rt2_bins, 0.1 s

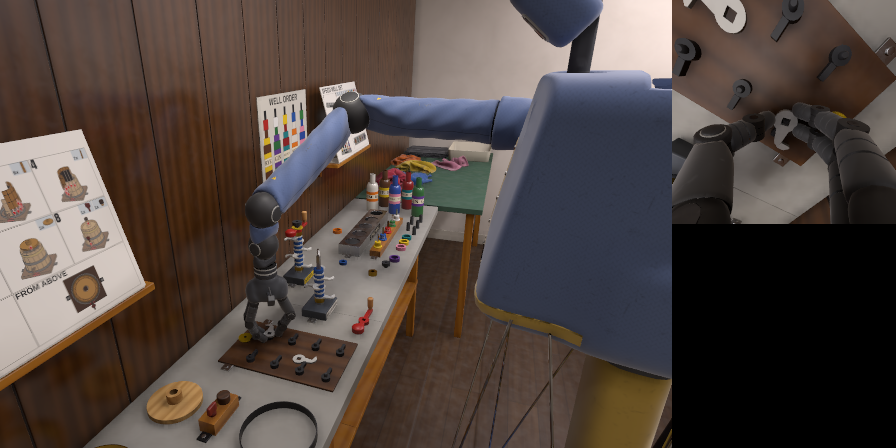R 687 205 28, 0 0 -100, 72 69 0, 22, tips 0 -23 176, 15 20 178, -15 23 178. Base. Camera 10 971 736, 48 -80 -36, -86 -51 -1

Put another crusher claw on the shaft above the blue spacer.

0 128 128 134 128 128 128 244 128 128 128 128 128 128 128 128 128 128 128 128
